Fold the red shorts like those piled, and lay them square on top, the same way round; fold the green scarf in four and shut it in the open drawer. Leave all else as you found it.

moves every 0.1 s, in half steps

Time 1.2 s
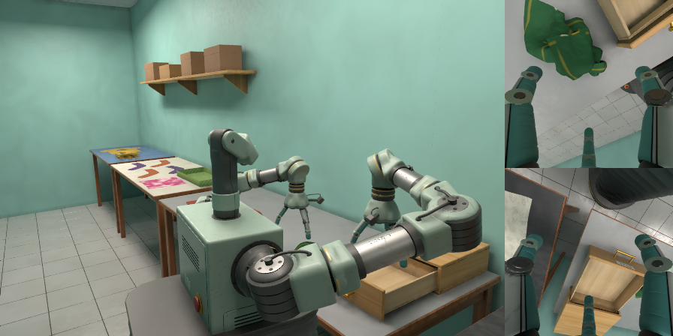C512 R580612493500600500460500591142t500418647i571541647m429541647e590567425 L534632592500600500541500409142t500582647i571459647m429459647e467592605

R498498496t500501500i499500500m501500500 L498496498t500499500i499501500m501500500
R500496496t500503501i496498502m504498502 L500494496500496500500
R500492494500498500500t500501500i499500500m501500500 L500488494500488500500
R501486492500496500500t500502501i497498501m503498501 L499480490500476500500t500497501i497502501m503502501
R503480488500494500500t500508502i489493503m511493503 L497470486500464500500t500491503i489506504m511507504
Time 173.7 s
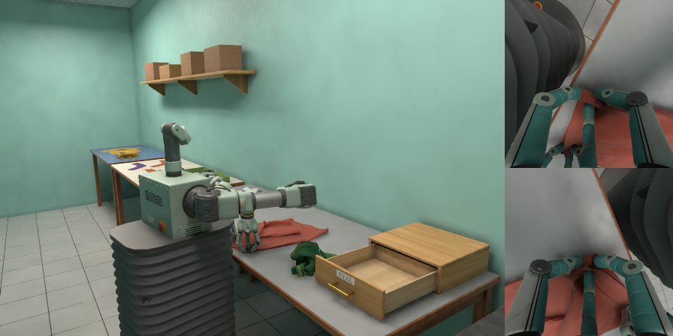C512 R486672638500600500412500548019t500481645i515508644m487509643e541601597 L460673666501600500498500600014t500517644i513492643m488493642e433614730

Rt500507497i489494495m509494496 Lt500493498i491505496m508505497
Rt500510496i486492493m511492495 Lt500499500i498501500m503502500
Rt500515493i481490488m517489490 Lt500497499i496502499m506503498
Rt500512495i484491490m517489490 Lt500496499m506503498
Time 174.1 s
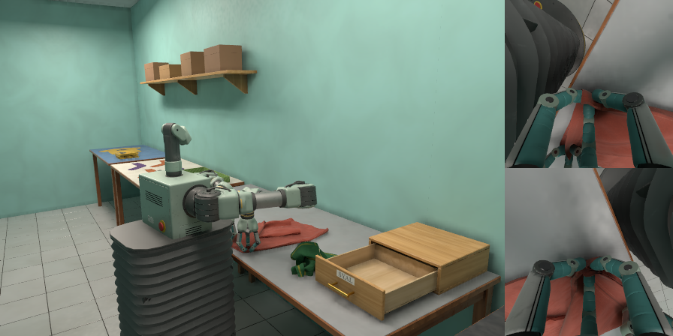C512 R486673638500600500412500548007t500488642i509504642m489506642e541601597 L460673666501600500498500600008t500514643i509495642m490494642e433614730

Rt500515492i479489485m522487485 Lt500491496i489506494m512507494
Ri480489486 Lt500488494i486509490m516510490
Rt500520487i473486478m528483477 Lt500480488i477514481m525515481
Rt500521486i472485476m530482475 Lt500479487i475515479m527516478
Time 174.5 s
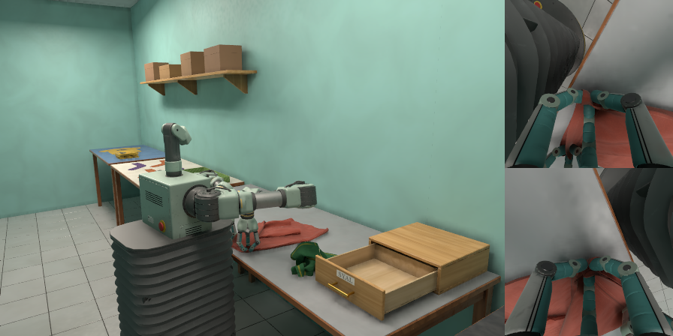C512 R486673638500600500412500548005t500489642i509504642m490506642e541601597 L460673666501600500498500600004t500511643i508496641m490495642e433614730

Lt500477485i473515476m530517475
Ri471484475m530482474 Li472516476
Rt500521486 Lt500477484m531517474
hold
Li472516475
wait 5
R502492498500500498500 L498492504502500500500
R504480500 L502480506
R508462503504500498500 L507462512504500496500
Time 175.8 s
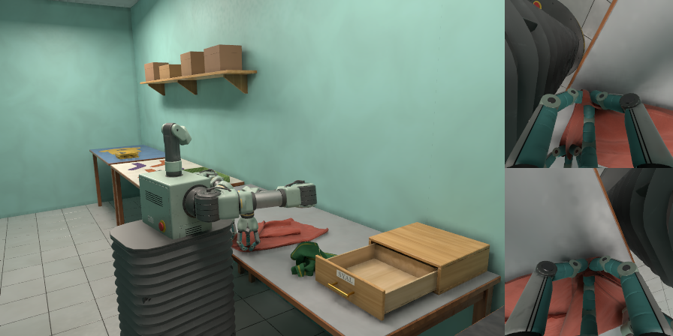C512 R486672639500600501412500548004t500490642i508504642m491506642e541600597 L460672666501600500498500600004t500510643i507496642m490495642e434613730

R513446509506500498500t500521486 L513446515504500494500
R517436511508500495500 L515436517503500492500e493442511
R519432513508502495500 L517432517503502492500e493440509
R519430513508502495500 L517430519503502492500
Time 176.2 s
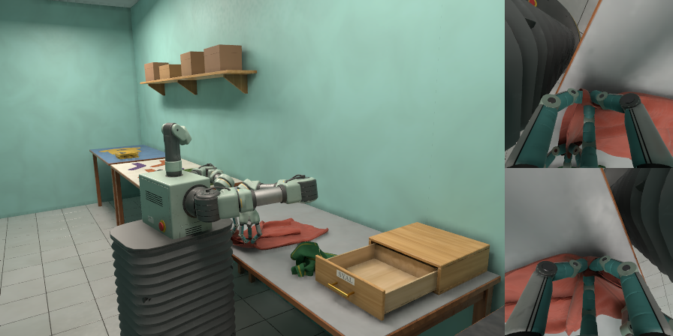C512 R489662641502600505413500549003t500490642i508504642m491505642e541594595 L463663669505600502498498600004t500510643i507496641m490495643e433606731

R519430515508502497500 L517430519503502492500
R517430515508502497500 L517430519503502492500
R517428515508502497500 L517428519503500492500
R517428515508502495500 L519428519503500492500
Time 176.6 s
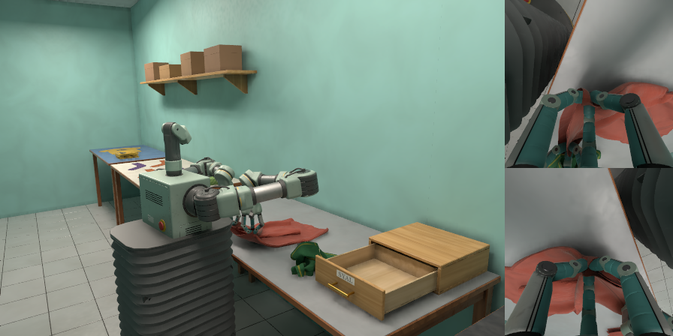C512 R492654643503600508413499549003t500490642i508504642m491505642e541587593 L466654671509600503499497600003t500510643i507496641m490495643e432598733

R517428515508502495500m530483474 L517428519503500492500
R517430515508502495500 L517430519503502492500
R517430515508502497500 L517430519503502492500
R517430515508502497500t500522485 L517430517503502492500
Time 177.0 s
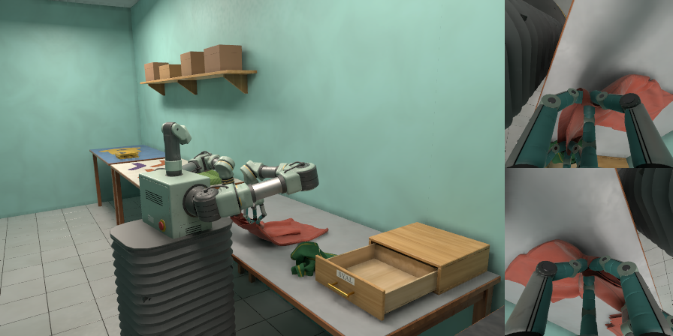C512 R495642646506599513414498550003t500490642i508504642m491505642e541580590 L470642675514599505499496600003t500510643i507496641m490495643e430590733

R517432515508500497500 L517432517503502492500
R515440511508500495500 L515438515
R511452509 L513450511502500494500m532517473
R506468506504502498500e495478488 L507468508
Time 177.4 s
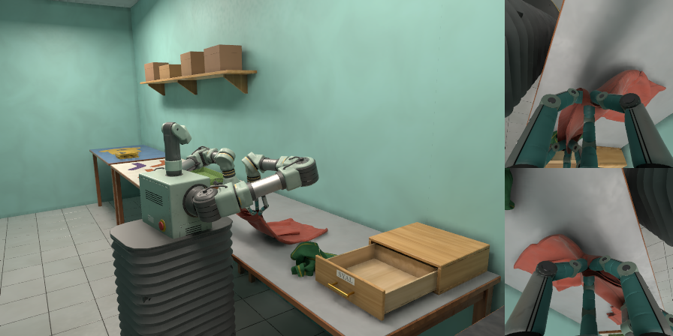C512 R497633649507598516414498550003t500490642i508504642m491505642e540575587 L473633677517598505499495600003t500510643i507496641m490495643e427583733

L502482504
hold
hold
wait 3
R502486502502500500500 L502486502
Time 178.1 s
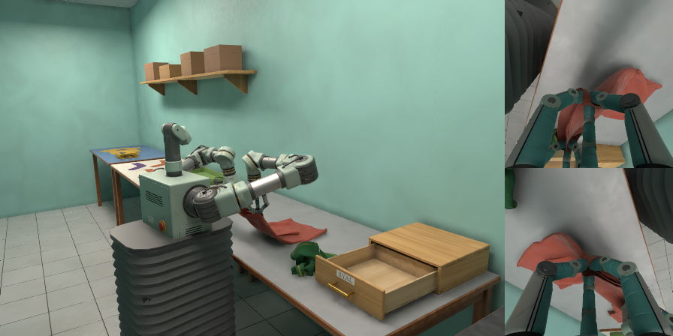C512 R498632649508598517414498551003t500490642i508504642m491505642e539573586 L473632677518598505499495600003t500510643i507496641m490495643e427582733

R509474507 L509474507502502498500
R517454513504502498500 L519456515
R523442518 L526442522502504496500
R528430522504504496500 L530430526504504496500
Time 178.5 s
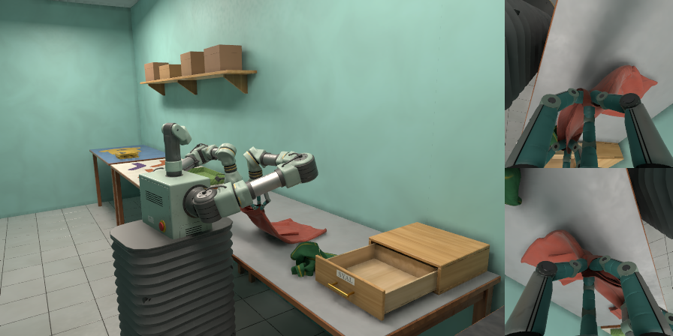C512 R499628650508598518414498551003t500490642i508504642m491505642e539570585 L475628679519598506500494600003t500510643i507496641m490495643e426579733

R530426524504504496500 L532426528504504494500
R528424524506504496500 L532424528
R528424522506504496500 L530424526504502494500
R526422522506504496500 L530422526
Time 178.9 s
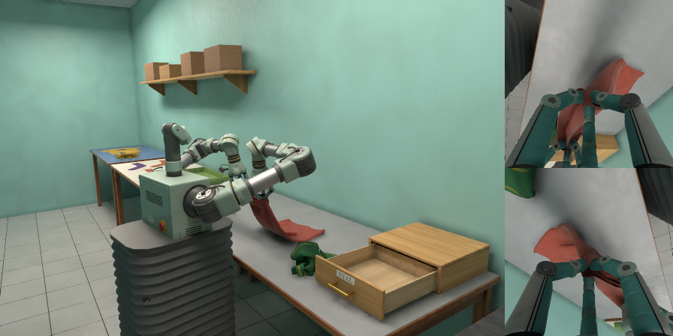C512 R505616655511597520415498553003t500490642i508504642m491505642e536564584 L481616684522597507502493600003t500510643i507496641m490495643e424572732

R526422522506504496500 L528422526504504496500
R526422522 L528422526504504496500
R526422522506504496500 L528422526504504494500
R524422522 L526422524504504494500
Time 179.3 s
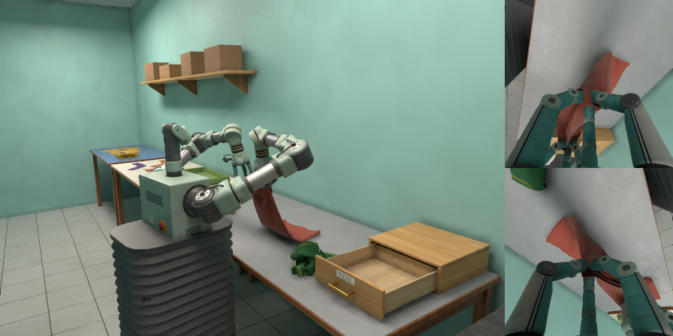C512 R509605658513597522416498555003t500490642i508504642m491505642e533558584 L486605688524597508503491600003t500510643i507496641m490495643e422565729

R522420520506504496500 L526420524
R520420521506504498500 L524420524504502494500
R519420519506506496500m530483473 L524420524504502494500
R519420519506506494500 L522420522503504492500
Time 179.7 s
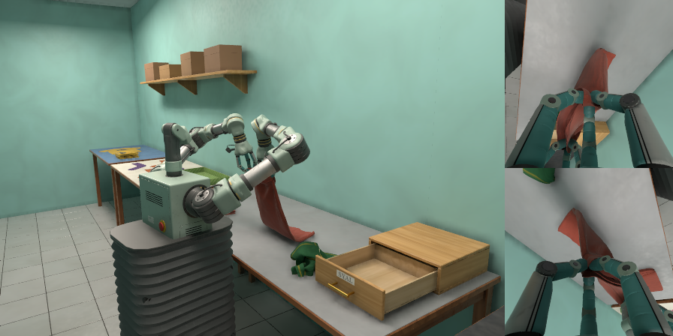C512 R513593662515596525418498557003t500490642i508504642m491505643e530552584 L490593692527596509504490599003t500510643i507496641m490495643e421558726

R517420519505506492500 L522420520505504492500
R517420519507504491500 L520418521507502489500
R515418519507504491500 L520418521507502489500m532517472
R515418519507504489500 L518418521507502489500
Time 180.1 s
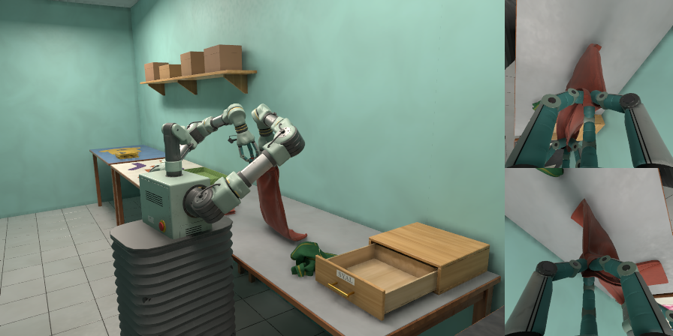C512 R516581665519594527419499559003t500490642i508504642m491505642e525546585 L494581695531594511506487599003t500510643i507496641m490495643e420551723

R515418519507504489500 L518418521507502489500
R513418517507506489500 L518418521509502489500
R513418517507506489500 L518416521509502489500
R513416517509506489500 L518416521509502489500
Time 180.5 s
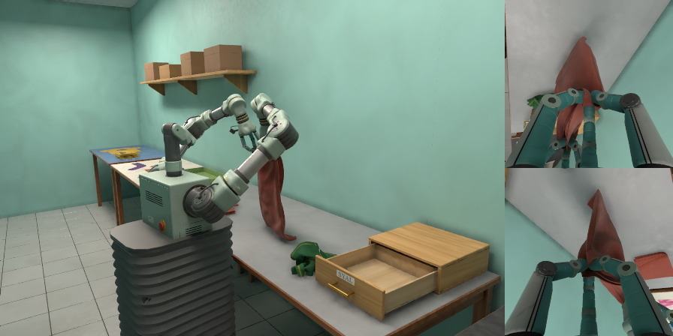C512 R519569668525592530421502561003t500490642i508504642m491505642e519539587 L497569699536592514506483598003t500510643i507496641m490495643e419545718

R511416515509504489500 L516416521507502489500
R511416515509504489500 L515416519507502489500
R509416515507504489500 L513416519507502489500
R509416515507506489500 L513416519509502489500
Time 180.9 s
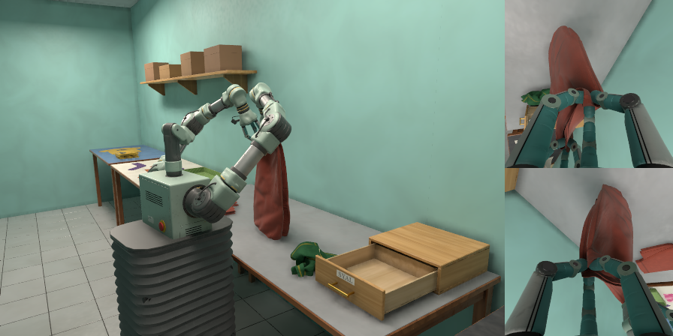C512 R521556671530589533422503563003t500490642i508504642m491505643e513533589 L500556702541590517506479598003t500510643i507496641m490495643e419539712

R507418515507506489500 L511418517509502489500
R507428512507504489500 L509428515507502489500
R505440510 L507442512
R502460504504502494500 L503460508504500494500
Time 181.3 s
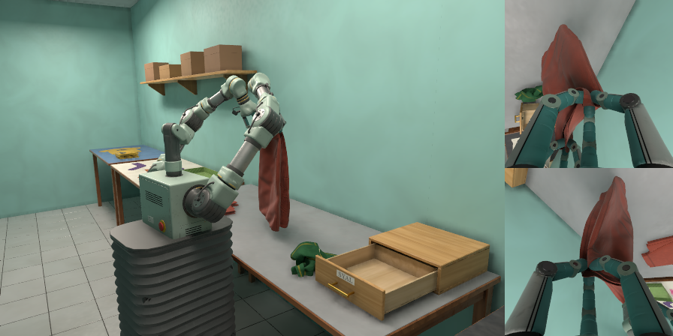C512 R523545674535587535424505565003t500490642i508504642m491505643e506529592 L502545705545587519506475597003t500510643i507496641m490495643e419534706

hold
hold
hold
hold
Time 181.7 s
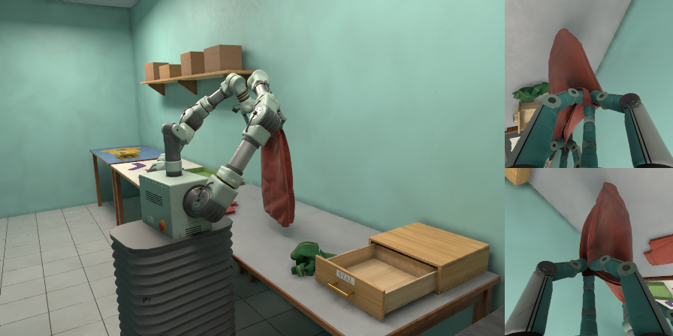C512 R523542674537586535424505565003t500490642i508504642m491505643e504528593 L503543706547586520506475597003t500510643i507496641m490495643e420533705

hold
hold
hold
hold
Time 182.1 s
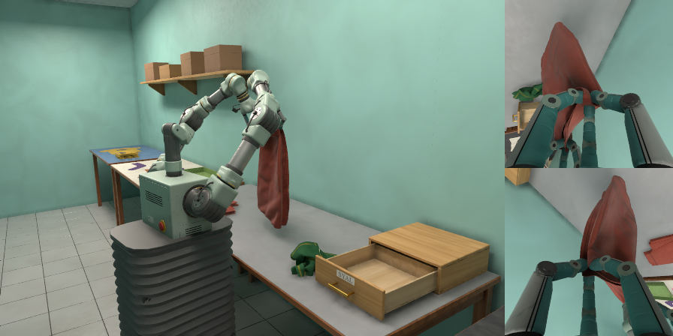C512 R523542674537586535425505565003t500490642i508504642m491505643e504528593 L503543706547586520506474597003t500510643i507496641m490495643e419533705

R498498496
hold
hold
hold
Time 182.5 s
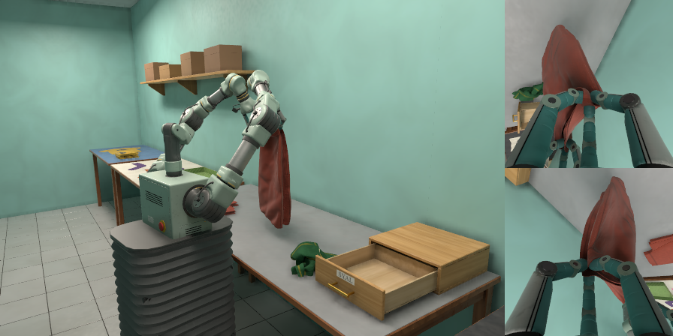C512 R523542674537586536425505565003t500490642i508504642m491505643e504528593 L503543706547586520506475597003t500510643i507496641m490495643e419533705

hold
hold
hold
hold
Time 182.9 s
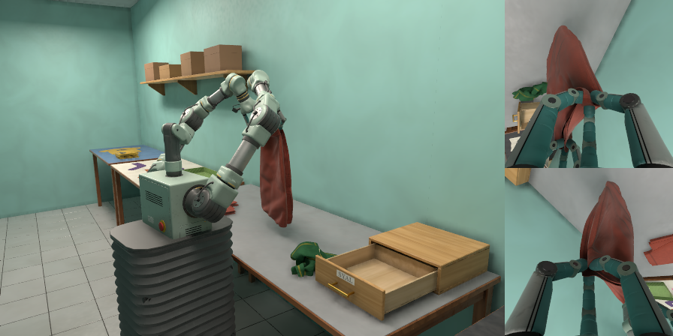C512 R523543674537586535425505565003t500490642i508504642m491505643e504528593 L503543706547586520506475597003t500510643i507496641m490495643e419533705

hold
hold
hold
hold
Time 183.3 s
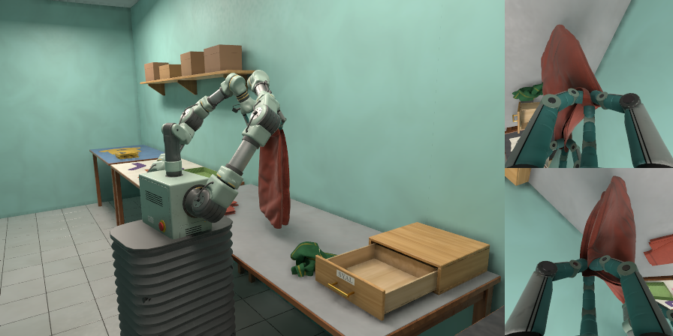C512 R523543674537586535425505565003t500490642i508504642m491505643e504528593 L503543706547586520506475597003t500510643i507496641m490495643e419533705

hold
hold
hold
hold
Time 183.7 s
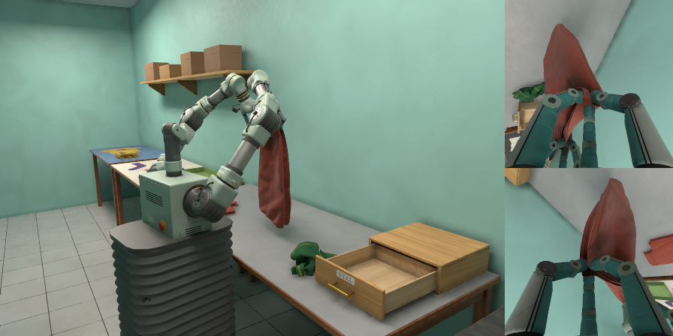C512 R523543674537586535425505565003t500490642i508504642m491505643e504528593 L503543706547586520506475597003t500510643i507496641m490495643e419533705

hold
hold
hold
hold
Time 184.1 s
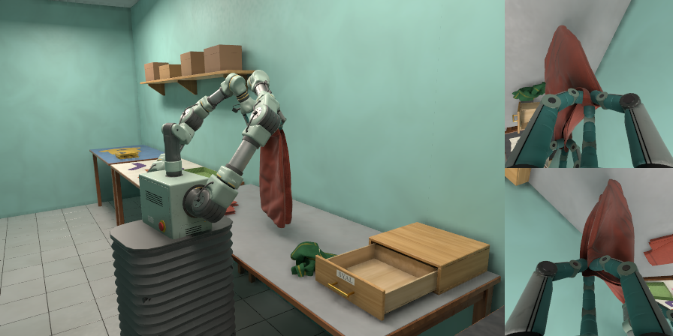C512 R523543674537586535425505565003t500490642i508504642m491505643e504528593 L503543706547586520506475597003t500510643i507496641m490495643e419533705

hold
hold
hold
hold
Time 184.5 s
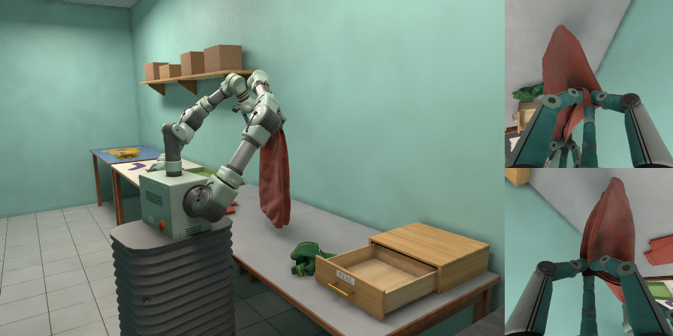C512 R523543674537586535425505565003t500490642i508504642m491505643e504528593 L503543706547586520506475597003t500510643i507496641m490495643e419533705

hold
hold
L498498498
Re506498502 Le506500506
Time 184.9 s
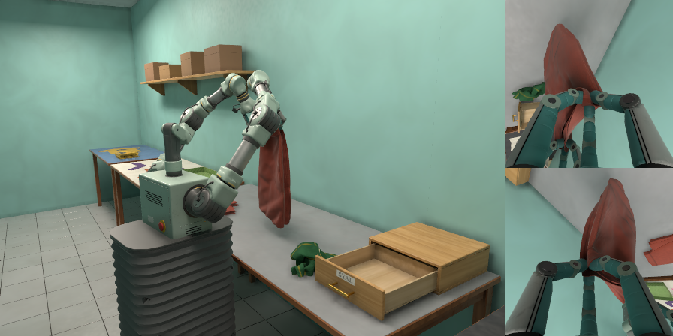C512 R523543674537586535425505565003t500490642i508504642m491505643e504528593 L503543706547586520506475597003t500510643i507496641m490495643e419533705

Re510494501 Le505498510
Re516490499 Le503494516
Re520488496 Le502492520
Re522484496 Le502488524
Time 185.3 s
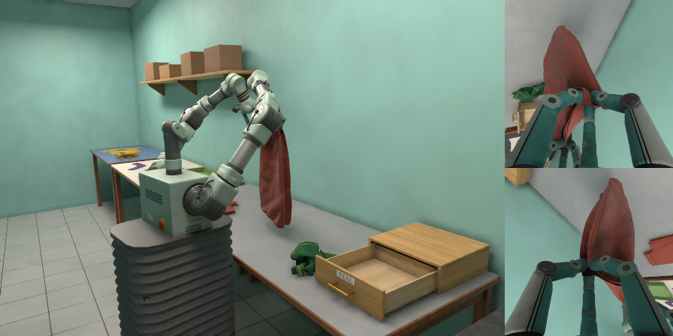C512 R523542674537586535425505565003t500490642i508504642m491505643e506526592 L503543706547586520506474597003t500510643i507496641m490495643e419532707

R498500496e526482494 Le500486526
Re528480494 L498500498e500484528
Re530478496 Le500482532
R498498498e532476496 Le501480534
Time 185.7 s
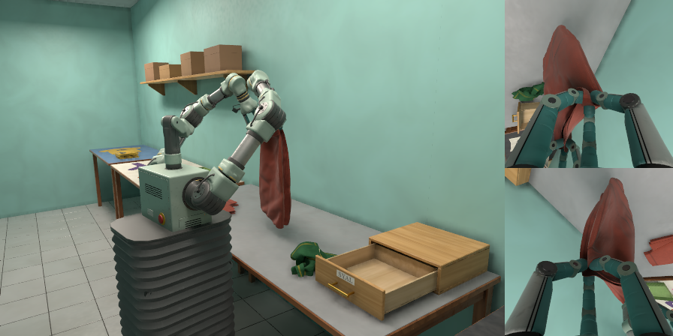C512 R523543674537586535425506565003t500490642i508504642m491505643e510523591 L503543706547586520506474597003t500510643i507496641m490495643e419529711

Re534472495 Le501480534
Re534472497 Le501478534
Re534472497 Le502478532
Re532472498 Le502478532
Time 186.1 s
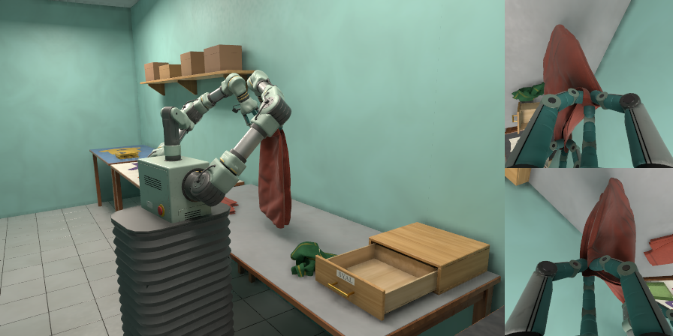C512 R523543674537586535425506565003t500490642i508504642m491505643e514518589 L503543706547586520506474596003t500510643i507496641m490495643e418526716

Re532472500 Le504478530
Re530472500 Le504478530
Re530472502 Le504478528
Re528472502 Le504478526
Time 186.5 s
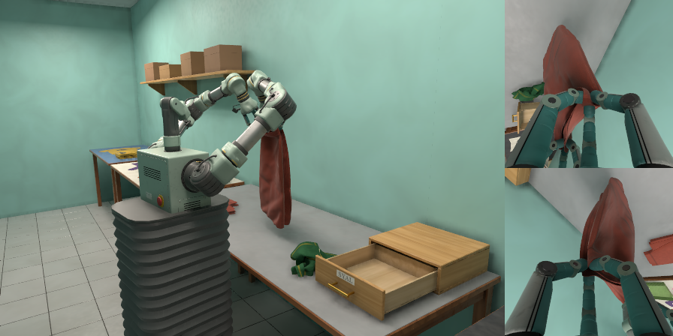C512 R523543674537586536425505565003t500490642i508504642m491505643e519514589 L503543706547586520506474597003t500510643i507496641m490495643e418522721

Re528474502 Le504478526
Re526474502 Le506478524
Re526474504 L496496496e506478524
Re524472504 Le506478522
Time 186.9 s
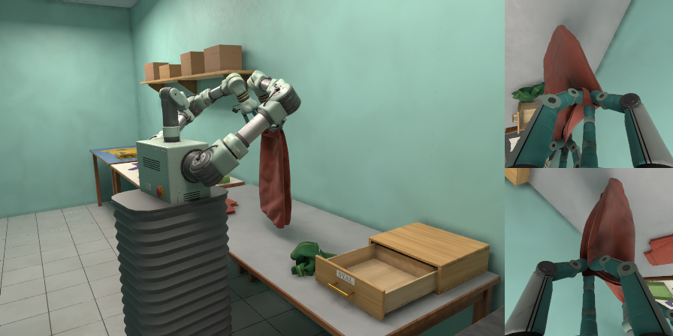C512 R523543674537586536425505565003t500490642i508504642m491505643e523509588 L503543706547586520506474597003t500510643i507496641m490495643e418518725

R498496496e524474504 Le506478522
Re522474504 Le506480520
Re520478504 Le505482518
Re516482505 L498496498e505486514
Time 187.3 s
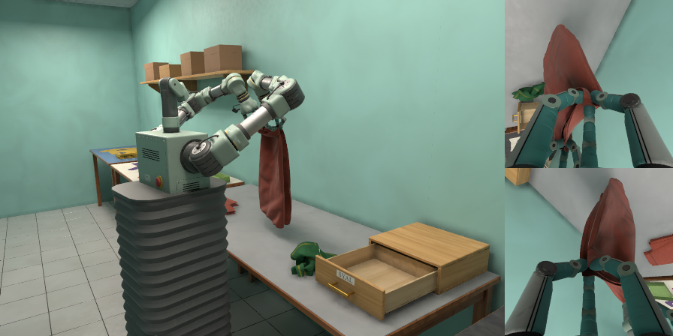C512 R523543674537586536425505565003t500490642i508504642m491505643e526505588 L503543706547586520506474597003t500510643i507496641m490495643e418515728

Re512486505 Le505488510
Re510490505 Le505492508
hold
R498494498
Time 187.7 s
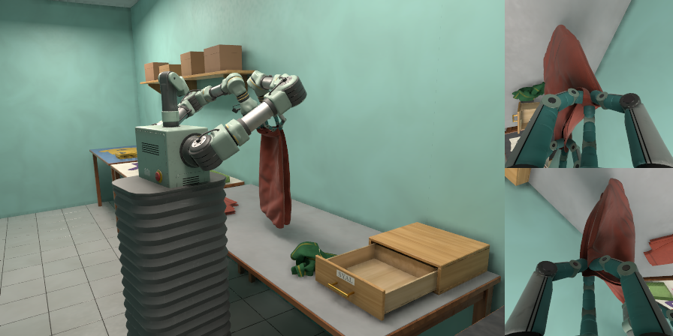C512 R523543674537586536425505565003t500490642i508504642m491505643e528502589 L503543706547586520506475597003t500510643i507496641m490495643e418513729

hold
hold
hold
hold
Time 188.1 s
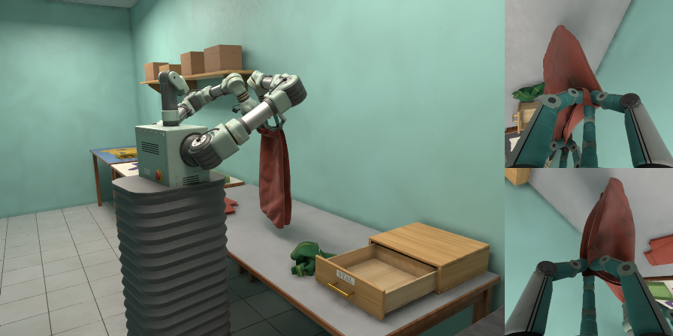C512 R523543674537586535425505565003t500490642i508504642m491505643e528502589 L503543706547586520506475597003t500510643i507496641m490495643e418513729

R496494496496498504500 L496494496498500504500
R496494496493498511500 L494494496495502510500
R494494494487496517500 L492494495489502519500
R494496494484496523500 L490494495486502523500
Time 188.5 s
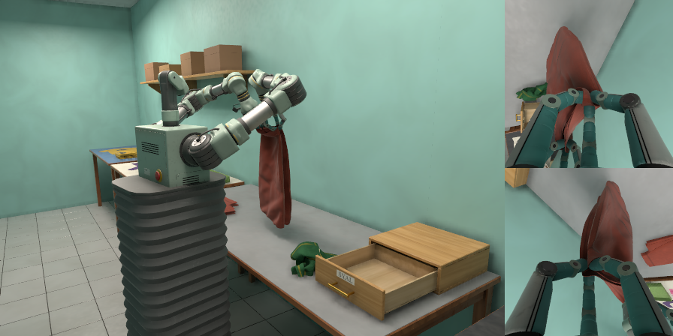C512 R523542674533588533424504565003t500490642i508504642m491505643e528502589 L502543705543588518507477597003t500510643i507496641m490495643e419512729

R492494495480494526500 L489494493482500527500
R492494495480494528500 L487492493482500529500
R492494495478494530500 L487492493480500530500
R492494495478494530500 L487492493480502530500
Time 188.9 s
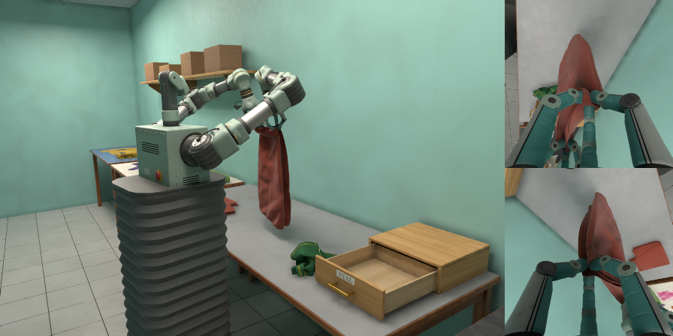C512 R521543673519595524422500562003t500490642i509504642m491505642e527502592 L501543704529595509510488599003t500510643i507496641m490495643e422509726

R492494495478494530500 L487494493480502530500
R492494495480494528500 L487494493482502529500
R492494495482496525500 L487496493484500527500
R492496497485496519500 L489496493488500521500
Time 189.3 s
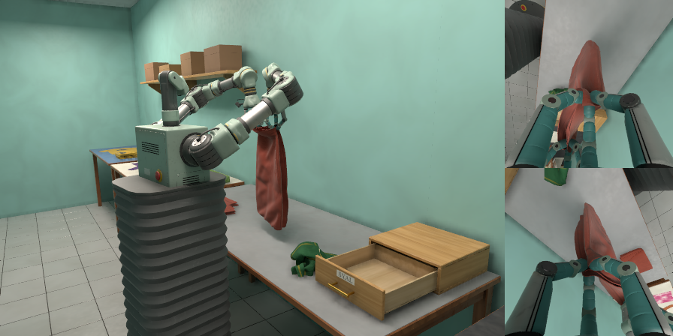C512 R520542673503599513420494560003t500490642i509504642m491505642e525502597 L499542703514599499512500599003t500510643i507496641m490495643e426507722

R494496496491498513500
L494496496496500506500
hold
hold
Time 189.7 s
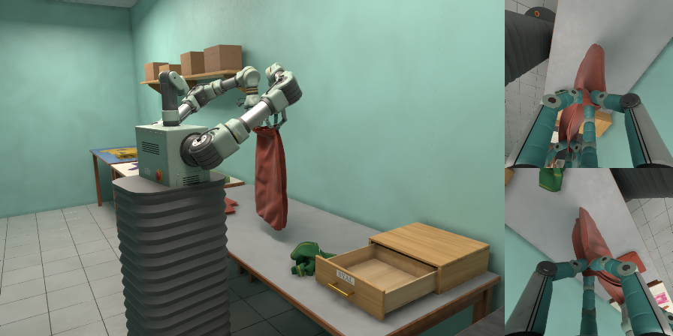C512 R520542672498600510420492559003t500490642i509504642m491505642e525502598 L498542703508600495512504599003t500510643i507496641m490495643e428506720

L498496498
L498496498500500500500
hold
hold
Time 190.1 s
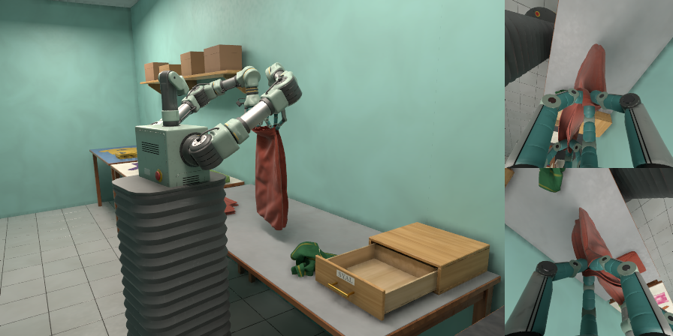C512 R520542672498600509420492559003t500490642i509504642m491505642e525502599 L498542703508600495512504599003t500510643i507496641m490495643e428506720

hold
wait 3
B500503500
B500508499
B501514498
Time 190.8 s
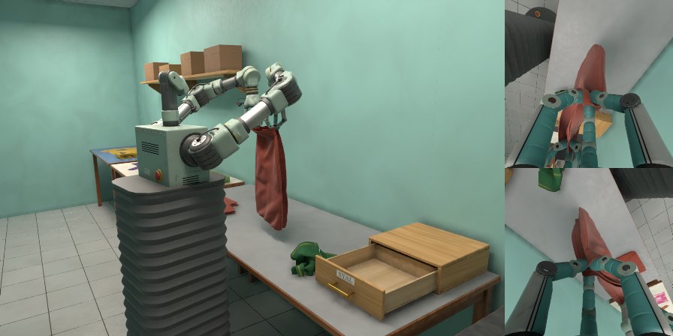C512 R519542673497599510420492560003t500490642i509504642m491505642e524502600 L497542703507600495512504599003t500510643i507496641m490495643e427506721

L492498505 B501520497
B501526497
B502532497
B502537496
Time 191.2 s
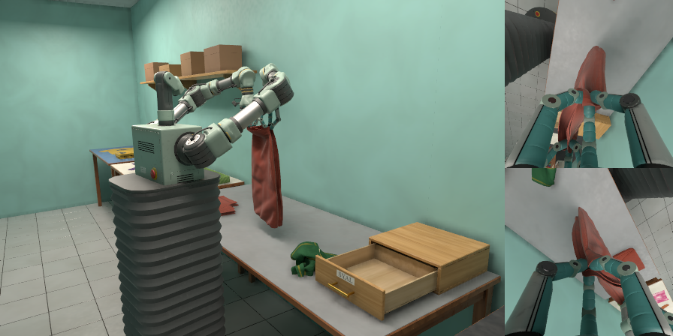C512 R513542680498599510421492560003t500490642i509504642m491505642e517502607 L492542711507600495512504599003t500510643i507496641m490495643e422506730

B502542495
B502546495
B503551495
B503555494
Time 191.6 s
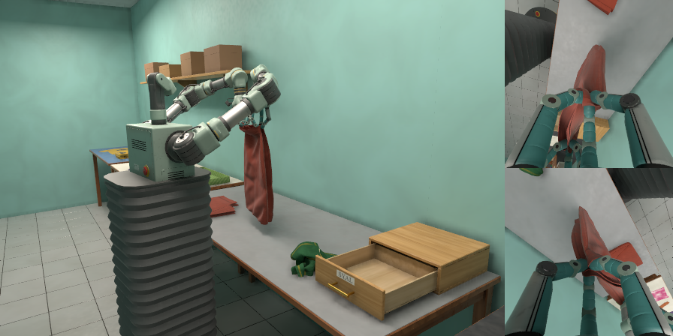C512 R502542696498599510422492561003t500490642i509504642m492505642e506502621 L481542727507600495514504599003t500510643i507496641m490495643e412506744

B503558493
B504561493
B504564493
B504567492
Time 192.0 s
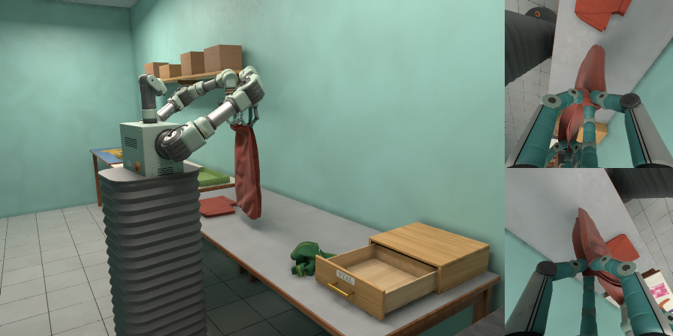C512 R488542716498600510423492563003t500490642i509503642m492505642e492502639 L468542747507600495516504599003t500510643i507496641m490495643e400506765

B504568492
B504569492
B503570492
B503571492
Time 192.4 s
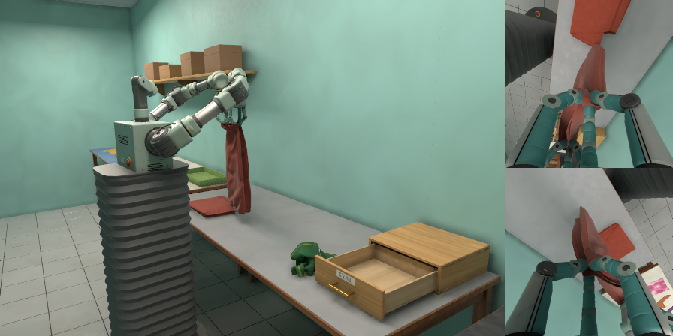C512 R474542738498600510424492565003t500490642i509503642m492505642e475502661 L454542770507600495519504598003t500510643i507496641m490495643e387506789

B504570492
B504569492
B504568493
B504567493
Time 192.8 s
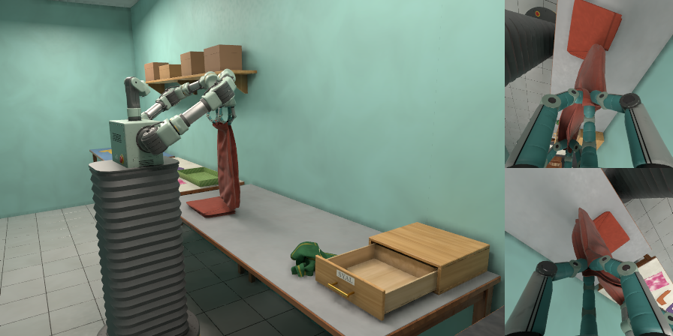C512 R459542760499600510426492567003t500490642i509503642m492505642e459502683 L441542792507600494521504598003t500510643i507496641m490495643e374506813

B504564493
B503561493
B503558493
B503554494
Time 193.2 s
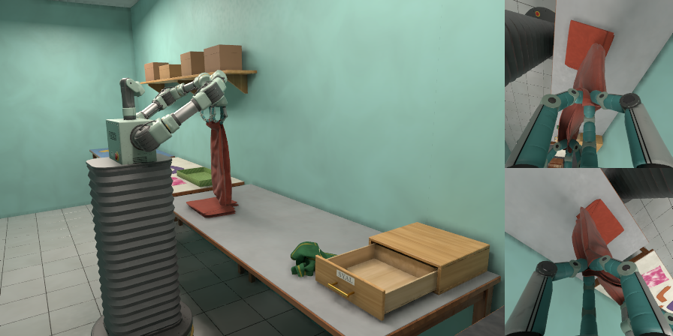C512 R449542778499600509427493568003t500490642i509503642m492505642e446502703 L430542810507600494522504597003t500510643i507496641m490495643e363506835

B503550494
B502546495
B502541495
B502536496
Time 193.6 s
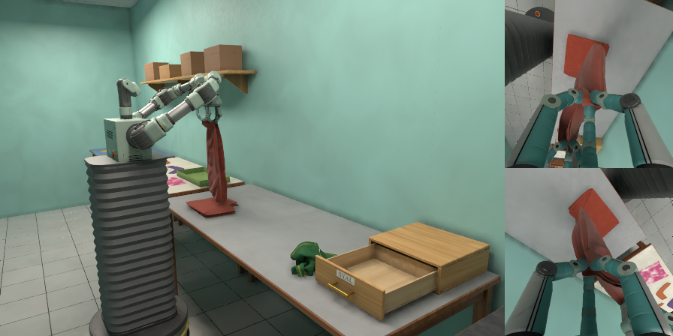C512 R439542794499600510428493569003t500490642i509503642m492505642e436502718 L421542827507600494524504597003t500510643i507496641m490495643e355506851

B502531497
B501525497
B501519498
B501513498
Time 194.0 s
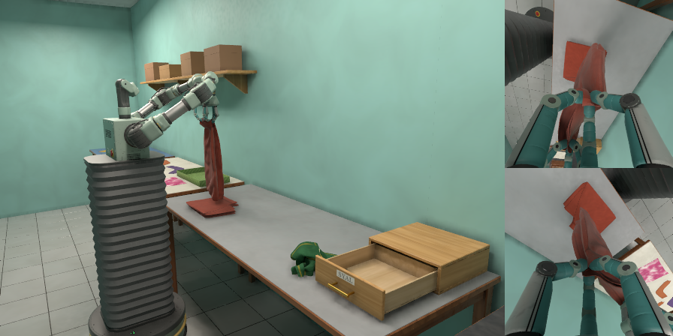C512 R435542802499600509429493570003t500490642i509503642m492505642e430502727 L417542835507600494525504597003t500510643i507496641m490495643e351506860

B500508499
hold
hold
hold
